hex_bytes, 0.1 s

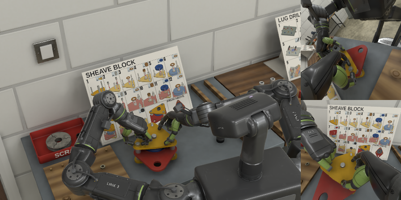R 0 1083 1232, -54 83 -15, -31 -3 95, 48, tips 20 4 124, 15 91 124, 7 44 74, -10 40 66, -22 39 60. L -98 1097 1194, 1 100 0, -100 1 8, 13, tips 18 -28 107, 17 -65 109, 6 -45 63, -11 -43 56, -22 -42 51. Base. Camera 1178, -3 60 80, 100 5 0

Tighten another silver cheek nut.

7FD8048008008008008728008008008008008008008008008008008008008008008008008007FB80B64CDF07FF7F27F880080080080080782780180F81A800800800800800800
